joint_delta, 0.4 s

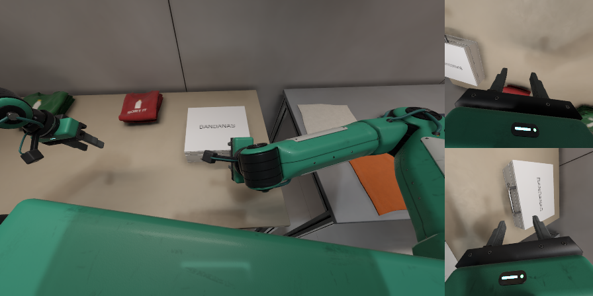R joints 77 22 -94 138 -145 93 10, 413 22 1021, 57 29 -77, 77 14 62, 60. L joints 55 106 -67 130 -87 59 -144, 387 470 1023, 25 -16 -96, -16 97 -20, 51. Torso joints 693. Base. Head 8 55. Camera 125 12 1473, 57 8 -82, 14 -99 0

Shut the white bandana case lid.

done
